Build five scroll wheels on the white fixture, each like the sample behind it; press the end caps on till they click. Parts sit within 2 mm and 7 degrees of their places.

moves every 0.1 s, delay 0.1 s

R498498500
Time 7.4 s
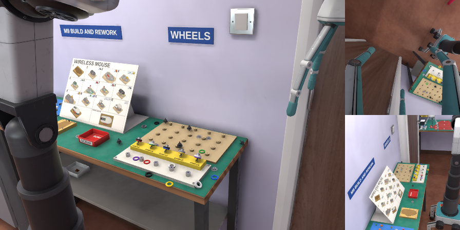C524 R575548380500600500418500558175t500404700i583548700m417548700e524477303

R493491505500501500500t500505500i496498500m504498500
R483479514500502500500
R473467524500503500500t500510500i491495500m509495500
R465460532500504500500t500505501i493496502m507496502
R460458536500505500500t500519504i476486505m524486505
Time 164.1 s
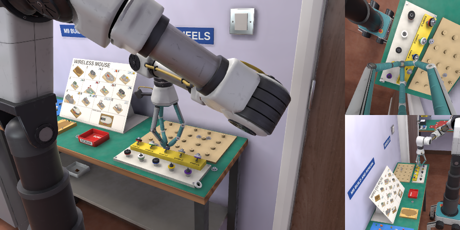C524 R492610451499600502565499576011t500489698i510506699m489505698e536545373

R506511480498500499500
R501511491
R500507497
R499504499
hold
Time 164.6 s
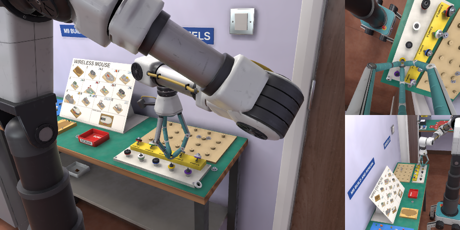C524 R494614443500600500565500576011t500489698i510506699m489505698e538542364

hold
hold
R498504501
R498509501
R498512501
R499511501
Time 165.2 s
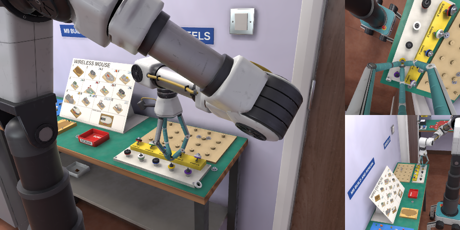C524 R494616444500600500565500576011t500489698i510506699m489505698e537543364

R499509500
R499508500
R499507500
R498505500
R498504500
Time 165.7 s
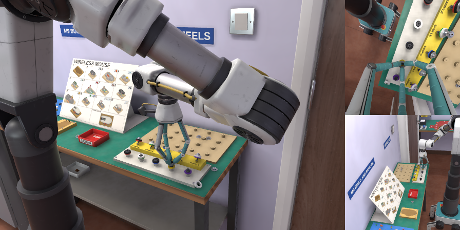C524 R494620444500600500565500576011t500489698i510506699m489505698e536544363

R498503500
R499502499t500501499i495497497m503499498
Rt500497500i501501499m499502500
Rt500494501i505503500m495504501
R499499500t500493502i507504502m495504502
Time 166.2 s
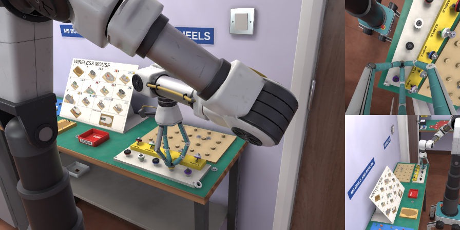C524 R494622444500600500565500576011t500488698i509505698m489506698e536545363

Rt500496501i505503501
hold
hold
hold
R501489497t500498500i502501500m499500500
R505479493499499499500
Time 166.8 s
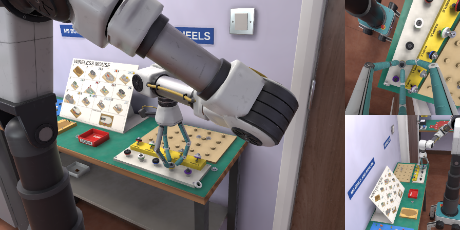C524 R494622444500600500565500576024t500482699i516509699m484510700e536545363

R517475483497498498500t500499500
R528479472495496497500
R538486464494496497500
R542492460493495497500
R540499461494496497500
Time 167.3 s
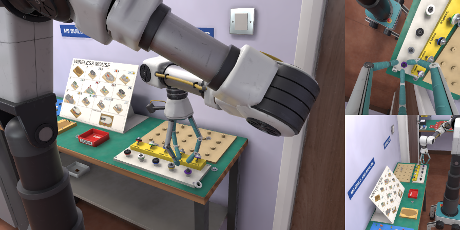C524 R505614433503600495562502579027t500480700i518510699m483510700e540537356

R536504465494496497500
R525510474
R514514485497498499500
R505513493
R501510498
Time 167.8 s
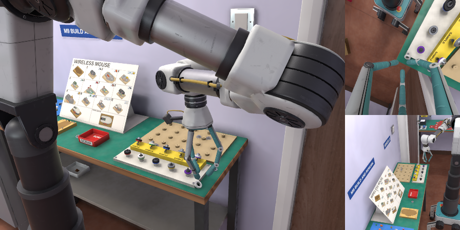C524 R517618420506599488558507581027t500480700i518510699m483510700e542527345

R499505499
hold
hold
hold
R500502499
R501505497
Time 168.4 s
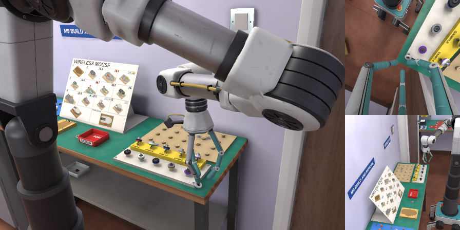C524 R517620420506599488558507581027t500480700i518510699m483510700e541528345

R503507496
R502507496
R500509498e501497499
R498512500
R497511501
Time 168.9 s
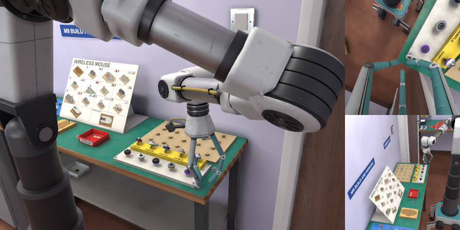C524 R518623419506599488558507581027t500480700i518510699m483510700e541528344

R496509501
R497505500
R497503500
R498501500
R499501500
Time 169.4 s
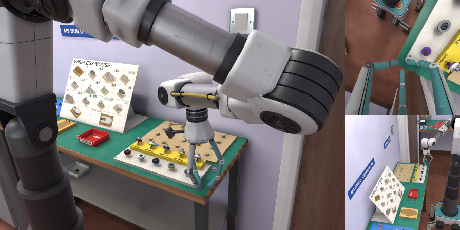C524 R517627419506599488558507581026t500480700i517510699m483510700e541529345

R502501498
R504501497
R506502496
R505504496
hold
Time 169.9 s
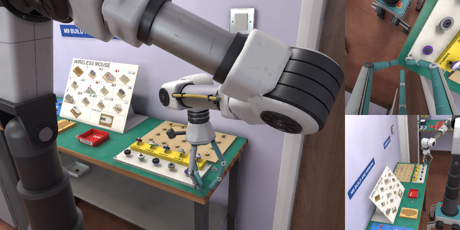C524 R519628418506599488558507581026t500480700i517510699m483510700e541529344

R502503498
Ri501501501
hold
Ri502500501
Ri501500501
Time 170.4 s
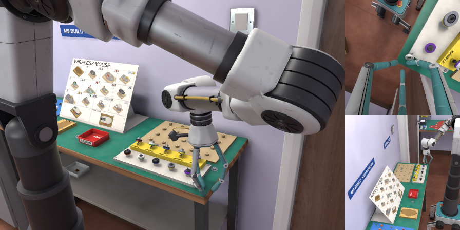C524 R520629418506599488558507581026t500480700i517510699m483510700e541529344

Rt500499500i501500500m499501500
R498491500500502500500
R498480501501504500500
R497474503503508500500
R496475504505513500500
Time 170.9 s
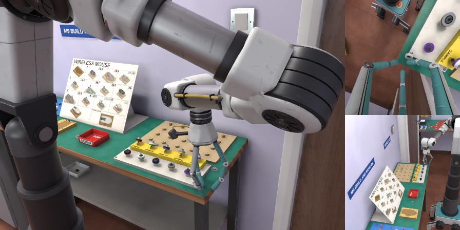C524 R520626418505599488559506580028t500479700i518510700m482510700e541528343

R495481505506518501500
R496485505506520501500
R496490505506521502500
R496494505506520502500
R497500503505517502500
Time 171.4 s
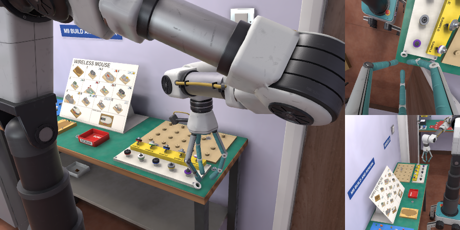C524 R518619421503600495577501564029t500479700i518510700m482510700e542523340

R497506503504512502500
R498510501502507501500
R498510501
hold
R498502500
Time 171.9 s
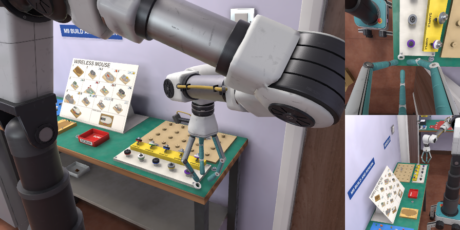C524 R518621422500600500587500549029t500479700i518510700m482510700e541523338

hold
hold
hold
R499500502503495497500t500501500i499500500m500499500
R500500504505490494500
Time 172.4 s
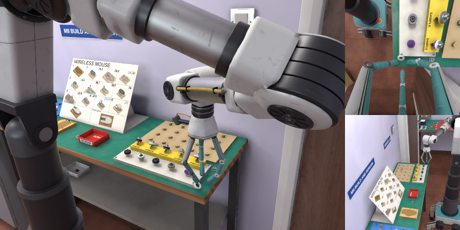C524 R518622422500600500587500550029t500479700i518510700m482510700e541524338

R500500505506487491500
R500501506506486491500
R498505505505490493500
R497510504
R496511503
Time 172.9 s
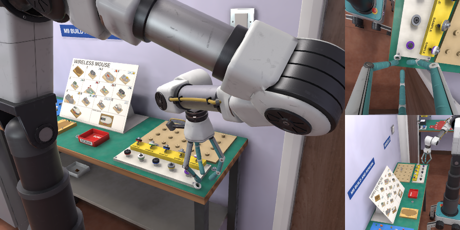C524 R519623425510599508577487563027t500480700i517510700m482510700e540525337

R497509502
R497505501
R498503500
hold
R500500500
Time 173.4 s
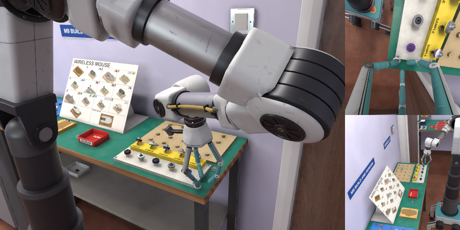C524 R518627426511599509576486563027t500480700i517510700m482510700e539528337

R502501498
R504501497
R506503495
R506503495
R505503497
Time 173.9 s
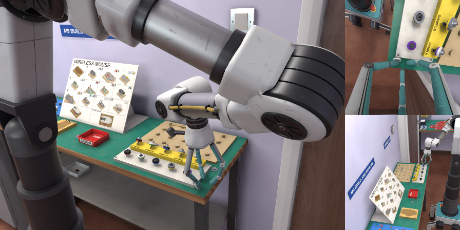C524 R520627425511599509576486563027t500480699i517510700m482510700e539527336

R503503498
hold
hold
hold
hold
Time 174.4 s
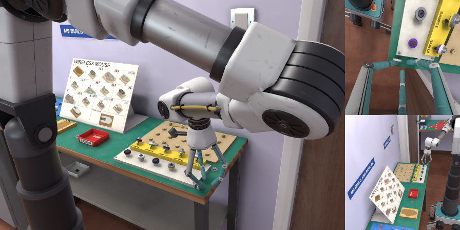C524 R521628424510599509576486563027t500480699i517510700m482510700e539526336

R498490500500502500500t500500501m500501500
R496477498499504502500
R493469496496508505500
R491472493494512508500
R491486494494512508500
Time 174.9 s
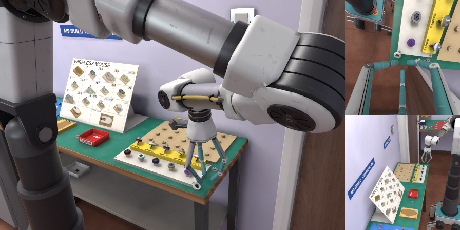C524 R519621423507600506580491559028t500480700i517510700m482510700e540523335

R493499495495510506500
R495507497496506504500
R497508499498503502500
hold
hold
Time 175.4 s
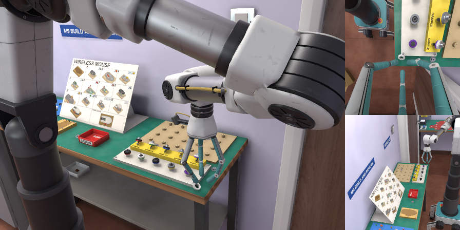C524 R517621421500600500587500550028t500480700i517510700m482510700e541523337

R498500500
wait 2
R499499500
R499499501502497498500m500499500
R499500503504493495500e501495497
R499500504506489492500
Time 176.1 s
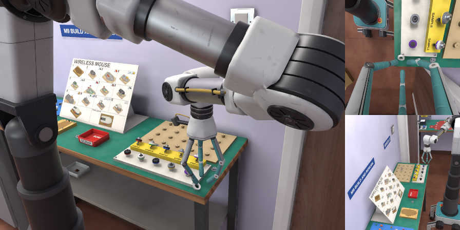C524 R517622421501600501586499551028t500480700i517510700m482510700e540524337

R499501505506486491500
R498504505505488492500
R497508505
R496511504502497498500
R497510503
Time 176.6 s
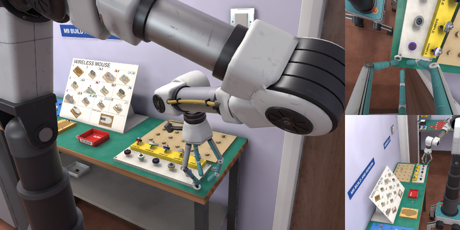C524 R518624424511599509576486563027t500480700i517510700m482510700e540525336

R497507501
R498504501
R498502501
hold
R500500499
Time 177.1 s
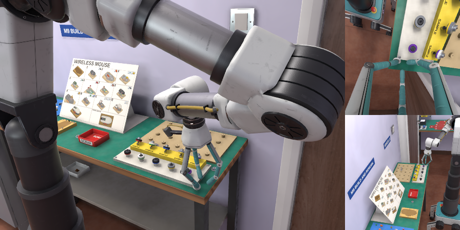C524 R517627425511599509576486563027t500480700i517510700m482510700e539527337

R503501497
R506502496
R507503496
R506502496t500500499
hold
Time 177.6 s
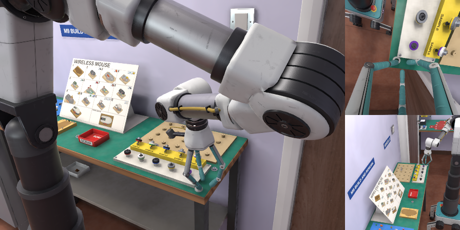C524 R519628423511599509576486563027t500480700i517510700m482510700e539526336

hold
hold
hold
R497486499499501500500m500501500
R496474498498503502500
R494469496496508505500
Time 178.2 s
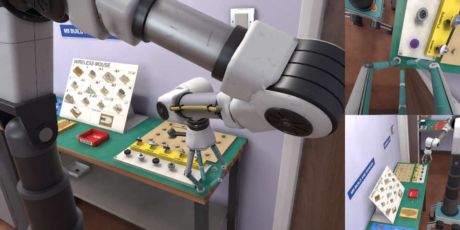C524 R520626423510599508577487563027t500480699i517510700m482510700e539525335

R492473494494513508500
R492487494494513508500
R494499496495510507500
R496508497497506504500
R497509498
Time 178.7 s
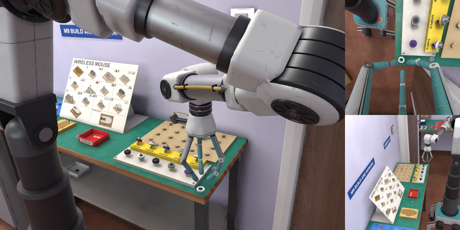C524 R517620420501600501586499551028t500480699i517510700m482510700e541521336

R498506499
hold
hold
hold
R497505500500505500500
R496511500500509500500
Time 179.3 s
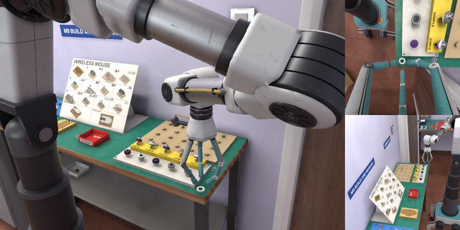C524 R517622420500600500587500549028t500480699i517510700m482510700e541523336

R496515500
R497515501500504500500
R498512500
R499508500
R499504500
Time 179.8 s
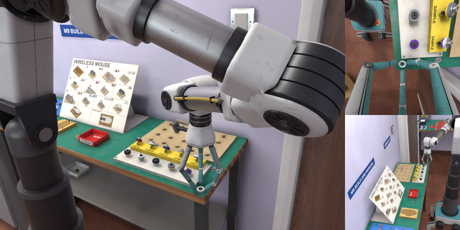C524 R516628420500600500591500542028t500480699i517510700m482510700e540526337

hold
hold
Rt500502500i498498500m503498500
Rt500504501i496497500m505497500
Ri496497500
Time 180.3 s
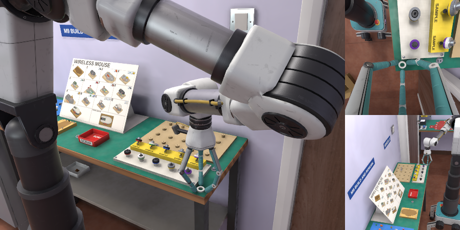C524 R516629420500600500591500542025t500481699i516509700m484510700e539527337

Rt500505500i495498500m505497500
Rt500506500i495498500m505497500
Rt500504498i496498498m505497498
Rt500507497i491494496m510494495
hold
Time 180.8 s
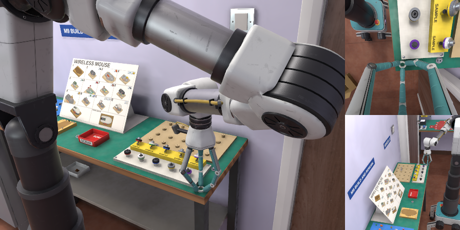C524 R516629420500600500591500542014t500487699i512507699m489507700e539527337

Rt500507498i491495497m509495497
R498500499t500508498i489494497m510494497
Rt500509498i488494496m512494496
Rt500510497i487493495m513493495
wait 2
R498490500
R497478502
R492463511500498500500
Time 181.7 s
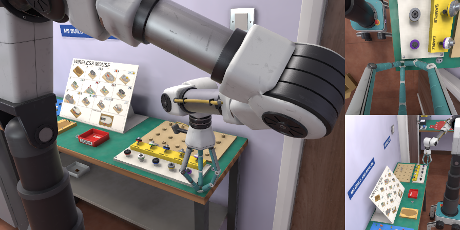C524 R516628420500600500591500542010t500489699i511506699m490506699e539526337

R486456521500496500500
R479460531499494500500
R476469536499493500500e503517535
R479484531499494499500e501517532
R485497521500495499500
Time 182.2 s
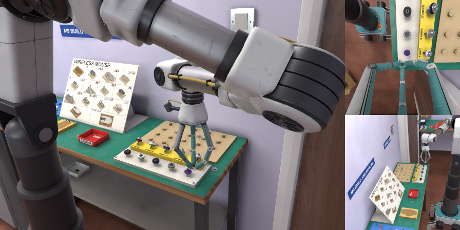C524 R510613430500600500588500547010t500489699i511506699m490506699e541529345

R491505511
R496507504
R499505501
hold
hold
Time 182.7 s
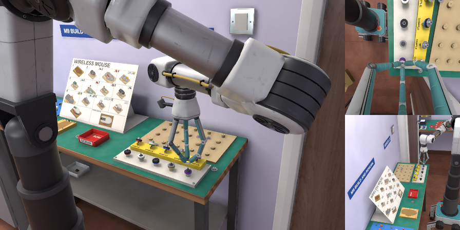C524 R507614435501600500586500551010t500489699i511506699m490506699e541533352

hold
R499504500
R499509500
R499513500
R499512500
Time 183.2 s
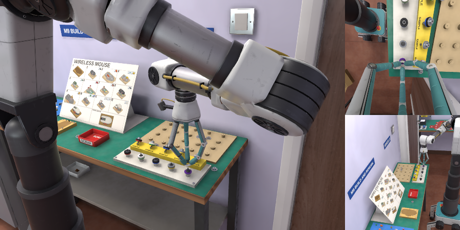C524 R507616435500600500586500551010t500489699i511506699m490506699e540534351

R499510500
R498508499
R498506499
R498505500
R499504500
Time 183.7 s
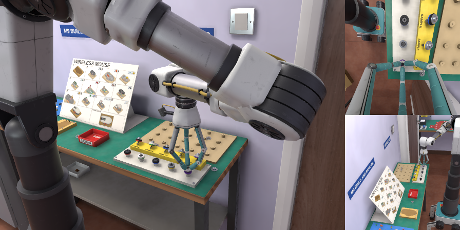C524 R507621435500600500586500551010t500489699i511506699m490506699e539535351

R499503500t500509497
Rt500505498i491495497m509495497
Rt500499500i499499499m501500499
Rt500494501i504503501m495503501
Rt500493501i505503501m494504501
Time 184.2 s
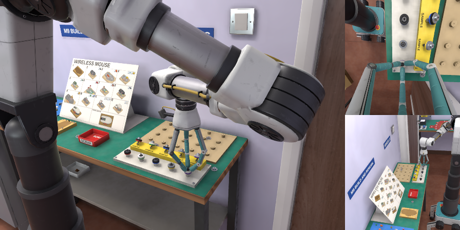C524 R507622435500600500586500551011t500488699i511506699m490506699e539536351

hold
Rt500498500i502501500m498501500
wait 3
R502489502t500502499i497498499m503498499
R509480505500499500500t500506498i491495497m509495497
R525479513500498500500t500501499i498499499m502499499
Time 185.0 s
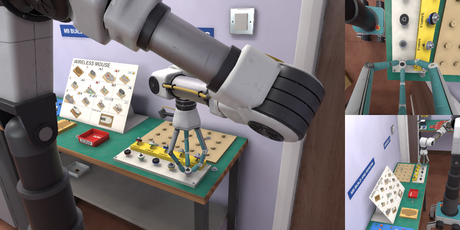C524 R508621435500600500586500551022t500482699i515509699m485509699e539536351

R539485520500496501500t500499501i503502501m497501501
R548494525500496501500i505503502
R547501525500496500500
R535508518500497500500
R520512511
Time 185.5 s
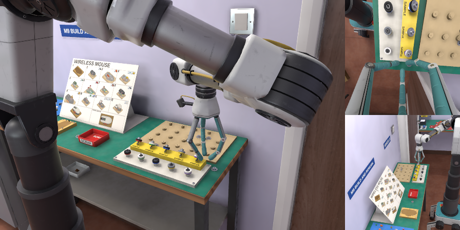C524 R524616443499600500583501555020t500483699i514508699m486508699e542531355

R508513504
R502510501500499499500
R499506500
R498502500
hold
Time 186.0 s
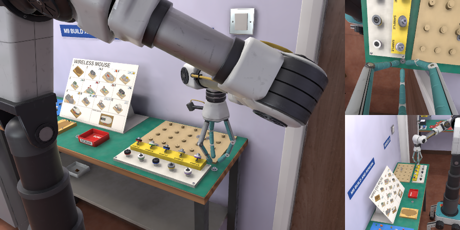C524 R529621446500600500582501557021t500483699i514508699m485508699e542533357

hold
R500505500501496500500
R502511500501491500500
R502516500
R500516500
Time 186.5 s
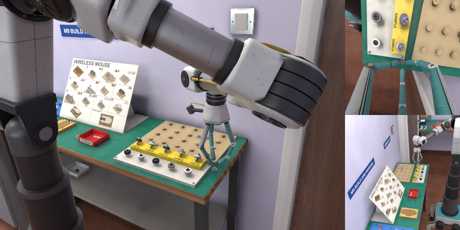C524 R530624446500600500579500562021t500483699i514508699m485508699e542533357

R499512500
R499508500500499499500
hold
hold
hold
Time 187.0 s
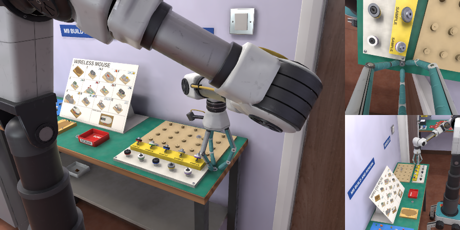C524 R530629446500600500577500564021t500483699i514508699m485508699e541535357

Rt500502500i498499500m502499500
Rt500505500i496498500m504498500
Rm504498500
Rt500505500i496498500m504498500
Rt500505500i496497500m504498500
Ri496497500m504498500
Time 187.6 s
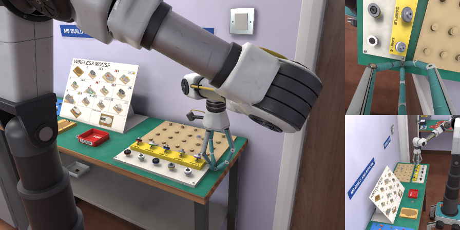C524 R530629446500600500577500564010t500489699i510506699m490506699e541535357

Rt500505500i496497500m504498500
Rt500499500i501500500m504498500
Ri501500500m504498500
Rt500502499i497498499m501499499
Rt500508498i491495497m506497497
Rt500509497i489494496m508496496
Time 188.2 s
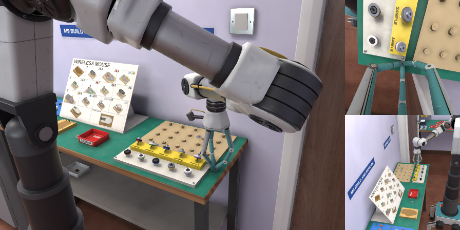C524 R530628446500600500577500564004t500491699i509505700m495503700e541535357

Rt500508498i490494496m508495497
Rt500508497i489494495m509494496
Rt500509497i488493495m511493496
Rt500510496i486492494m512493494
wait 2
R498490499
R496479498e506488496
R489466495
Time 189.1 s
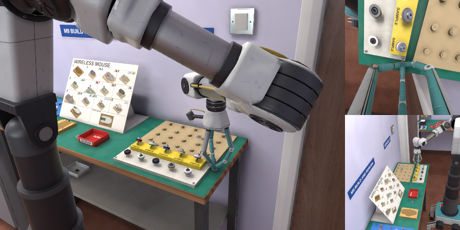C524 R530627446500600500577500564000t500494699i506504699m496503699e541535357

R479459490
R466460484
R457465480
R454474478
R456484479
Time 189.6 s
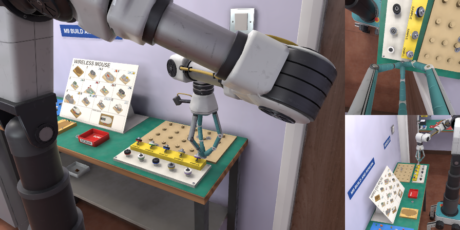C524 R518612440501600501577499564000t500494699i506504699m496503699e543529353

R466495484
R478504490
R489508495
R495508498
R498505499
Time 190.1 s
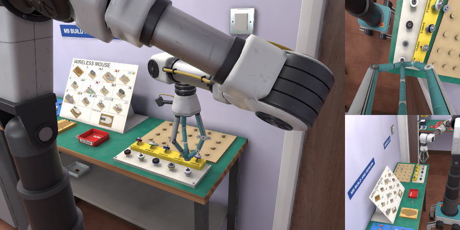C524 R507611435500600500577499564000t500494699i506504699m496503699e542531351

hold
hold
hold
R500504500
R500509500
R500512500
